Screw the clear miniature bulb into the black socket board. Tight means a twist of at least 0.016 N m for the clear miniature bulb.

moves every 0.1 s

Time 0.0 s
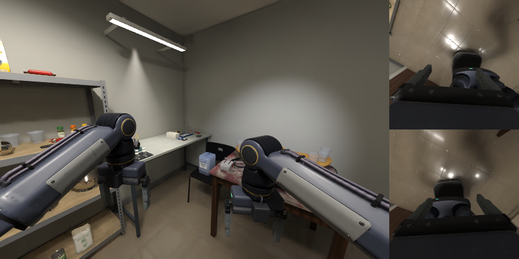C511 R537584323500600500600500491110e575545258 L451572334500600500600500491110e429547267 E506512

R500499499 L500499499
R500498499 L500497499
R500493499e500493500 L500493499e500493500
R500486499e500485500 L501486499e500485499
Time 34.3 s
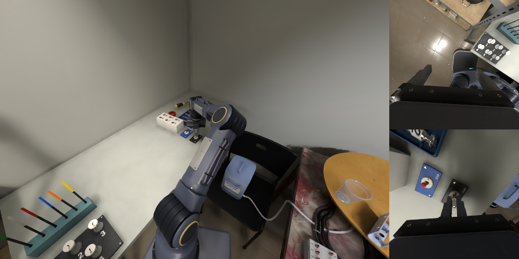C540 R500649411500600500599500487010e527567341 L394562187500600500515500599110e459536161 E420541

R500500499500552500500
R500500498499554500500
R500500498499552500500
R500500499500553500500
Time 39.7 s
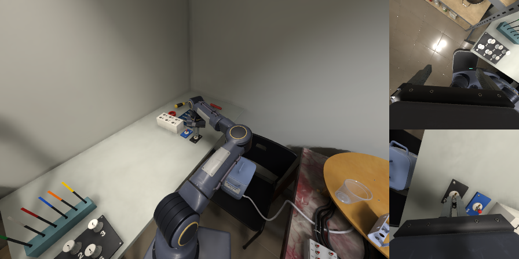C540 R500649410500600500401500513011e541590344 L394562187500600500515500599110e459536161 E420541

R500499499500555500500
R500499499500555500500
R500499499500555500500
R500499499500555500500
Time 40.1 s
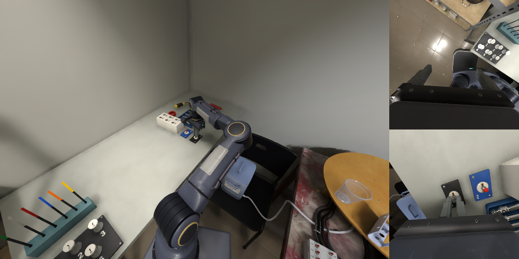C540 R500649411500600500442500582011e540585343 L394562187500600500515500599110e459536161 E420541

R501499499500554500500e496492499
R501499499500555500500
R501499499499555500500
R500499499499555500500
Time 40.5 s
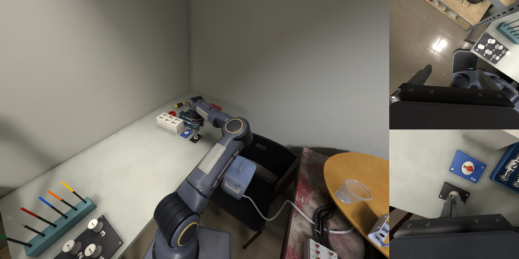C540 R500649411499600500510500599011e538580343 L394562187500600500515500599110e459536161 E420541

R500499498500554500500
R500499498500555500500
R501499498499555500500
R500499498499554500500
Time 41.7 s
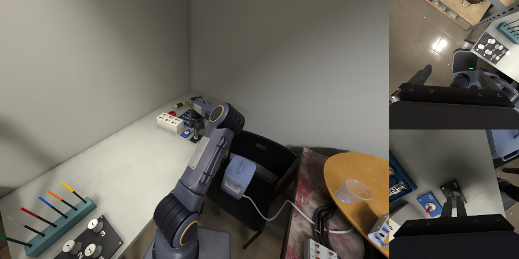C540 R500649411500600500555500416010e525565341 L394562187500600500515500599110e459536161 E420541

R500499499500554500500
R500499499500555500500
R500499499500555500500
R500499499500551500508
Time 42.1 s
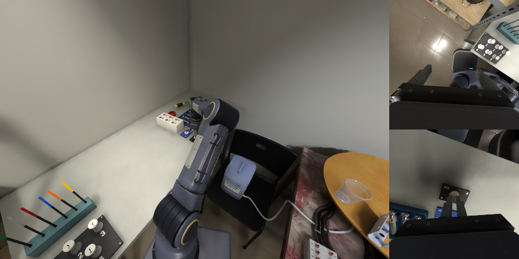C540 R500650411500600500467500406010e520562341 L394562187500600500515500599110e459536161 E420541

R500499499500532500500
hold
R500499499500501500500
hold
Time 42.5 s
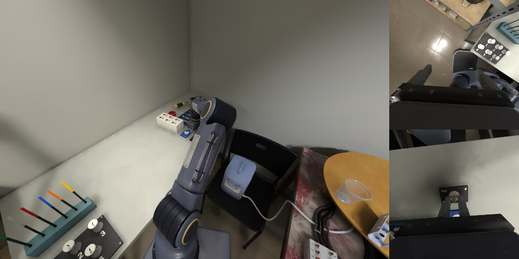C540 R500650410500600500442500419018e518561341 L394562187500600500515500599110e459536161 E420541

hold
R500499499500496500500
R500499499500477500500
R500499499500457500500
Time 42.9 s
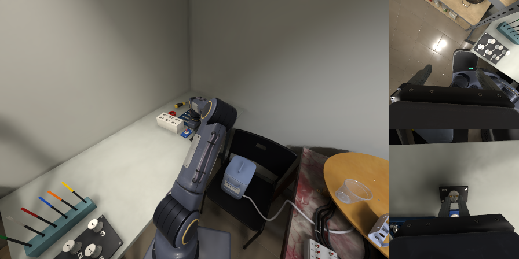C540 R500650410500600500447500415018e519561341 L394562187500600500515500599110e459536161 E420541

R501499499500448500500
R501499499500445500500
R501499499500445500500
R500499499500444500500
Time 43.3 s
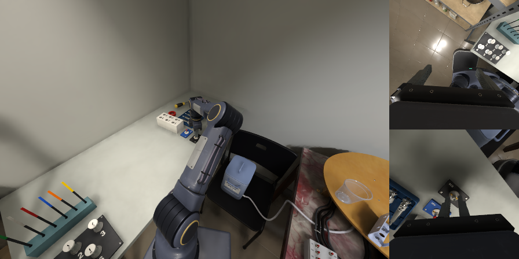C540 R500649410500600499532499405018e524565341 L394562187500600500515500599110e459536161 E420541

R501499499500446501500
R500500499500445501500
R500499499501445500500
R500499499501445500500
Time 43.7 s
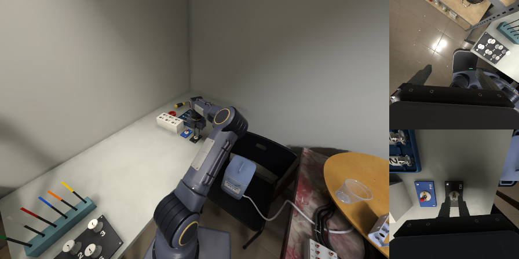C540 R500650411499600499586500450018e530570341 L394562187500600500515500599110e459536161 E420541

R500499499500446500500
R501500499500447500500
R500500499500446500500
R500499499500445500500
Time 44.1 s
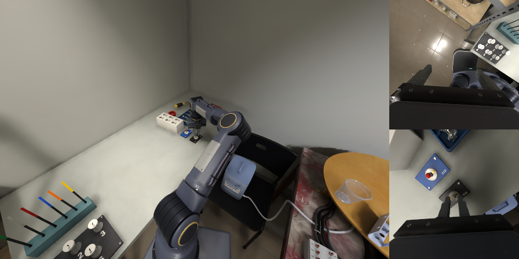C540 R500650410499600499593501538018e534575342 L394562187500600500515500599110e459536161 E420541

R500499499501445500500
R500499499501445500500
R500499499500445500500
R500499499500446500500
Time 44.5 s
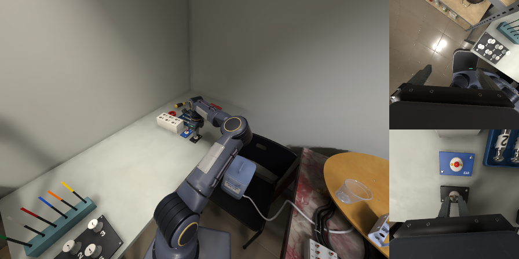C540 R500649410499600499536501593018e537580343 L394562187500600500515500599110e459536161 E420541

R500499499501444500500
R500499499501445500500
R500499499500446500500
R501500499500446500500
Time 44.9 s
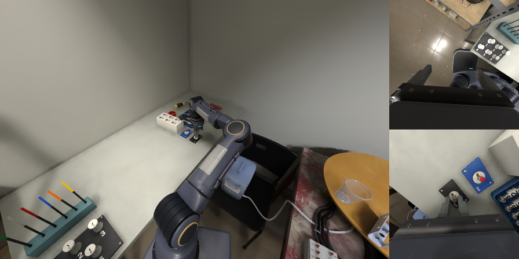C540 R500649410500600499456500590018e540585343 L394562187500600500515500599110e459536161 E420541

R500499499501445500500
R500499499501445500500
R500499499500445500500
R500500499500448500500
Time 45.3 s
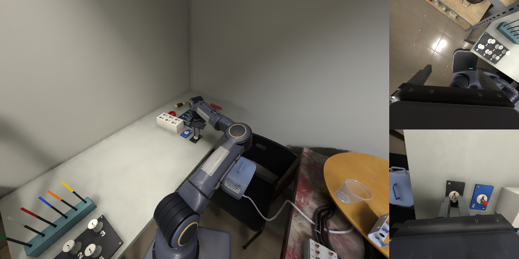C540 R500649410500600499404500529018e541589344 L394562187500600500515500599110e459536161 E420541

R500499500500468500500e503509501
R500499499500488500500
hold
R500499499500500500497
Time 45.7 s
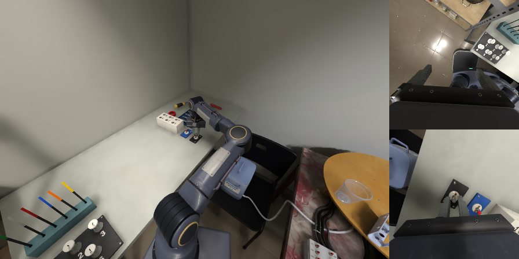C540 R500650410500600499400500500018e542591345 L394562187500600500515500599110e459536161 E420541

hold
hold
hold
R500499499501501500497
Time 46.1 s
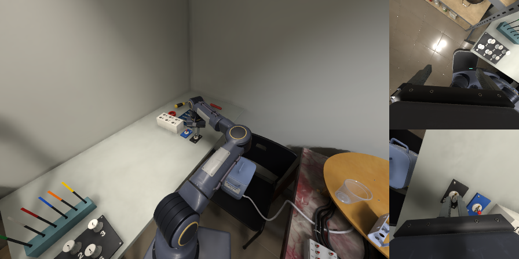C540 R500650411500600499400500500015e542591345 L394562187500600500515500599110e459536161 E420541

hold
R500499499500500500497
hold
R500499499
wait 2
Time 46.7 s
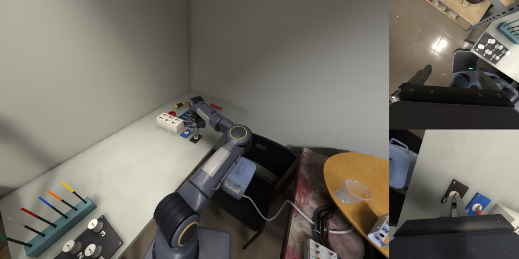C540 R500650411500600499400500501010e542591344 L394562187500600500515500599110e459536161 E420541

R500499499500523500500
R500499499500545500500
R500499499500554500500
R500499499500554500500
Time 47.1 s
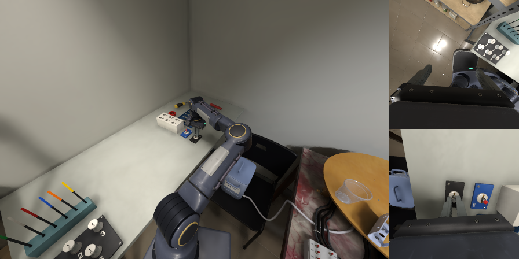C540 R500650411500600500414500552010e541588344 L394562187500600500515500599110e459536161 E420541

R500499499500554500500
R500499499500555500500e497492499
R500499499500554500500
R500499499500555500500
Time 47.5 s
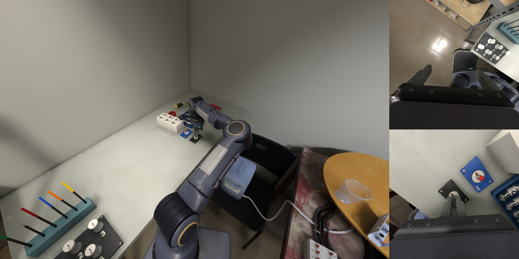C540 R500650411499600500479500598010e539584343 L394562187500600500515500599110e459536161 E420541

R500499499499555500500
R500499499499555500500
R500499498500554500500
R500499498500554500500
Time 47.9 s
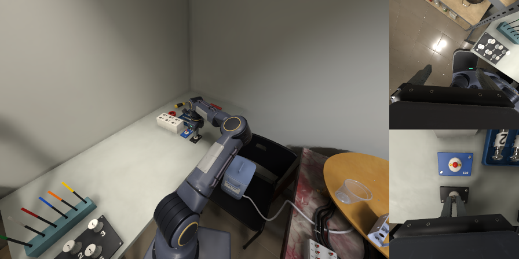C540 R500650411500600500548501588010e536578342 L394562187500600500515500599110e459536161 E420541

R500499498499556500500
R500499499499555500500
R500499499500554500500
R500499498500554500500
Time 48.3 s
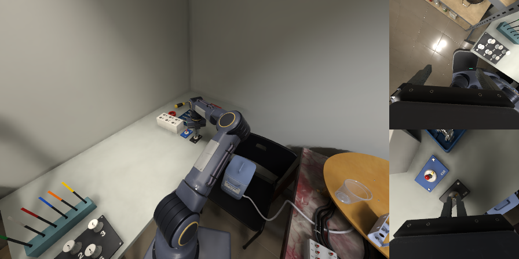C540 R500650411500600500599500514010e532573342 L394562187500600500515500599110e459536161 E420541

R500499498500554500500
R500499498499554500500
R500499499499555500500
R500499499500555500500
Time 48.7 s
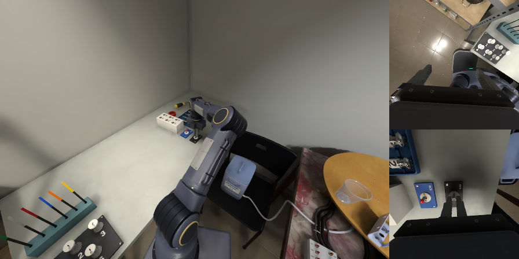C540 R500650411500600499579500438010e528568341 L394562187500600500515500599110e459536161 E420541

R500499499500556500500
R500499498500555500500
R500499499500555500500
R500499499500555500500
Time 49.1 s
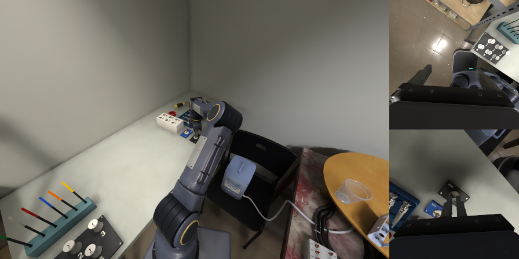C540 R500650411500600500518500402010e523564341 L394562187500600500515500599110e459536161 E420541

R500499499500554500500
R500499499500551500508
R500499499500532500500
R500499499500512500500
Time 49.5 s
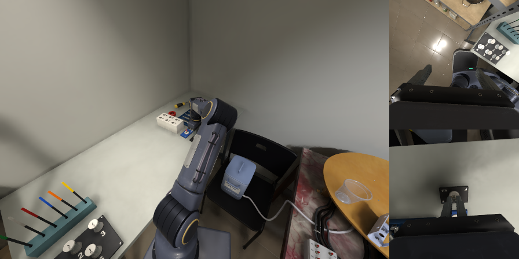C540 R500650411500600500443499418010e519561341 L394562187500600500515500599110e459536161 E420541

hold
hold
hold
R500499499500496500500
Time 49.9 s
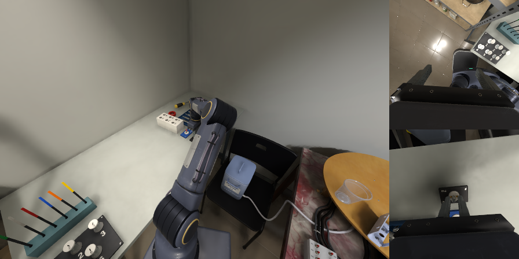C540 R500650411500600500442499419018e519561341 L394562187500600500515500599110e459536161 E420541

R500499499500477500500
R501499499500457500500
R501499499500448500500
R501499499500445500500
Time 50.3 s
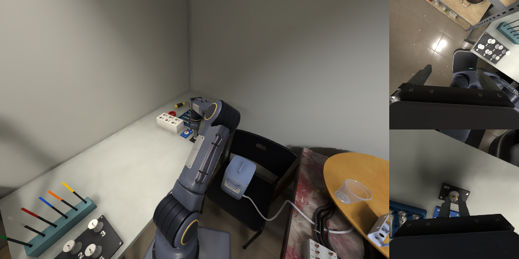C540 R500650410500600499492499400018e522564341 L394562187500600500515500599110e459536161 E420541

R501499499501446500500
R500499499501445500500
R500499499500445500500
R500500499500446500500
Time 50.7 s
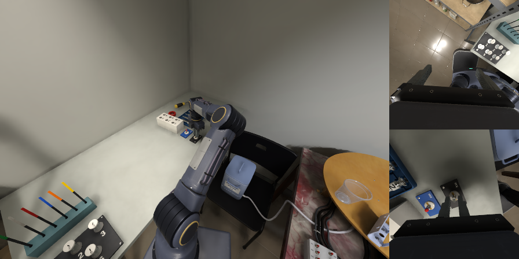C540 R500650411500600500560500420018e528568341 L394562187500600500515500599110e459536161 E420541

R501499499500446500500
R500499499500444500500
R500499499500446500500
R500499499500447500500
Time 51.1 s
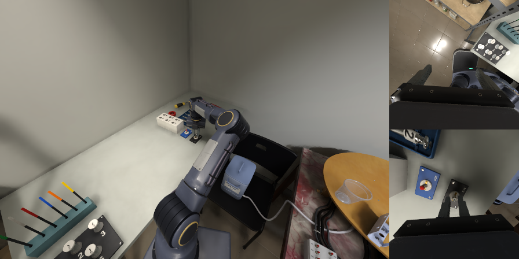C540 R500650411500600500599500488018e532573342 L394562187500600500515500599110e459536161 E420541

R500499499500444500500
R500500499500445500500
R500499499501446500500
R500499499501446500500
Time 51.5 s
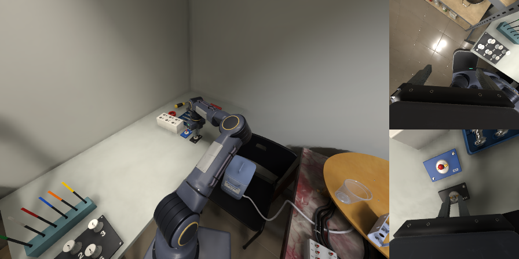C540 R500650410500600500570501572018e536578342 L394562187500600500515500599110e459536161 E420541

R500499499500445500500
R501500499500446500500
R500499499500446500500
R500499499500445500500
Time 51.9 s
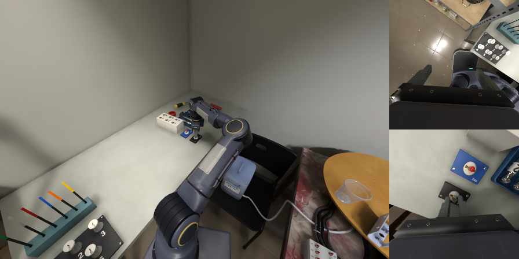C540 R500650410499600499505501600018e539583343 L394562187500600500515500599110e459536161 E420541

R500499499501446500500
R500499499501445500500
R500499499500445500500
R500500499500446500500e504513502
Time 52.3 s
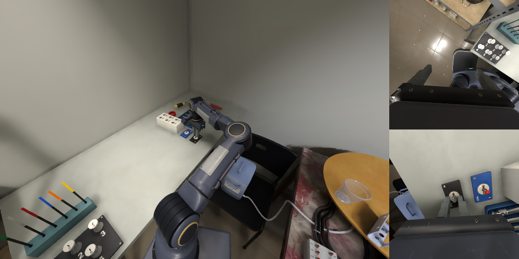C540 R500650410500600499423500564018e540587344 L394562187500600500515500599110e459536161 E420541

R500499499501446500500
R500499499500448500500
R500499499500469500500
R500499499500490500500
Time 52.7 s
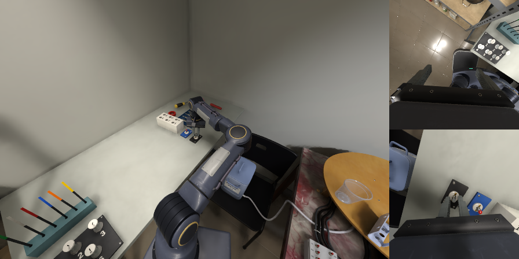C540 R500650410500600499400500502018e542591344 L394562187500600500515500599110e459536161 E420541

hold
R500499499500500500497
hold
hold
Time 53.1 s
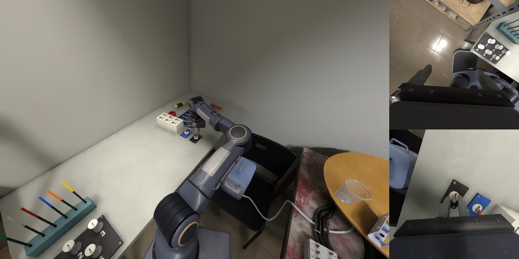C540 R500650410500600499400500501015e542591344 L394562187500600500515500599110e459536161 E420541

R500499499500500500497
hold
R500499499501500500497
hold
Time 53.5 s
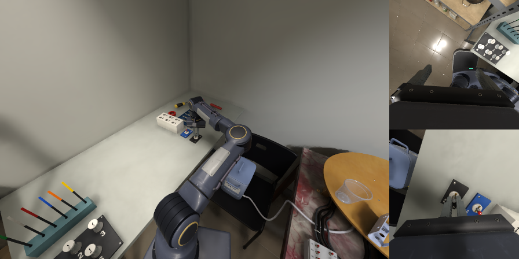C540 R500650410500600499400500501011e542591344 L394562187500600500515500599110e459536161 E420541

hold
hold
hold
R500499499500523500500
R500499499500545500500
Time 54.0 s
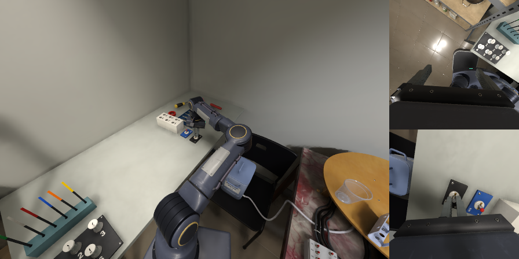C540 R500650410500600500403500524010e541590344 L394562187500600500515500599110e459536161 E420541

R500499499500553500500e498494499
R500499499500554500500
R500499499500554500500
R500499499500555500500
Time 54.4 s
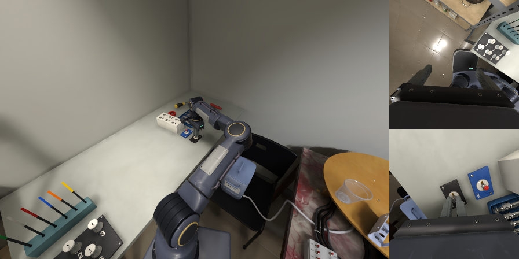C540 R500650411500600500450500587010e540586344 L394562187500600500515500599110e459536161 E420541

R501499499500556500500
R501499499500555500500
R501499499499554500500
R500499499499555500500
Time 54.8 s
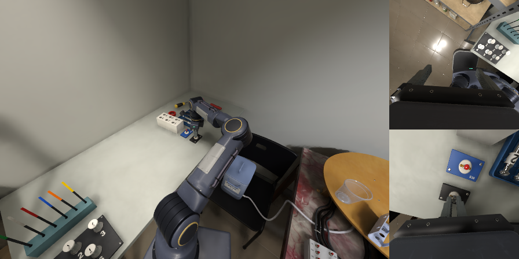C540 R500650411500600499529501596010e538581343 L394562187500600500515500599110e459536161 E420541

R500499499500554500500
R500499498500555500500e495490498
R501499498500555500500
R500499498500554500500
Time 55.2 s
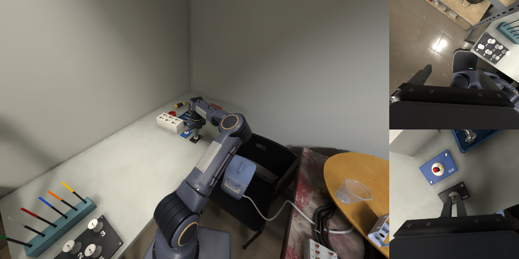C540 R500650411500600500590500544011e535576342 L394562187500600500515500599110e459536161 E420541

R500499498499554500500
R500499498499555500500
R500499498500554500500
R500499498500554500500
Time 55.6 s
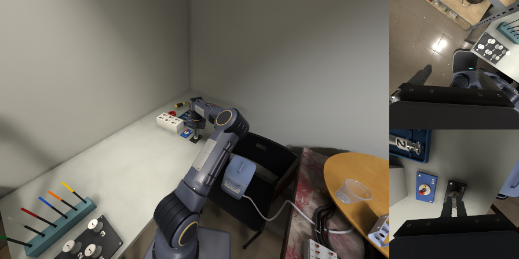C540 R500650411500600500593500464011e531571341 L394562187500600500515500599110e459536161 E420541

R500499498499554500500
R500499498499554500500
R500499498500555500500
R500499499500554500500
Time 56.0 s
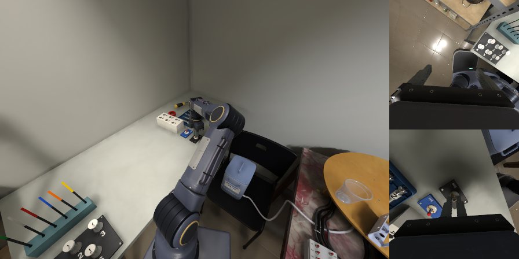C540 R500650411500600500537500407011e526566341 L394562187500600500515500599110e459536161 E420541

R500499499500554500500
R500499499500552500500
R500499499500543500500
R500499499500533500500
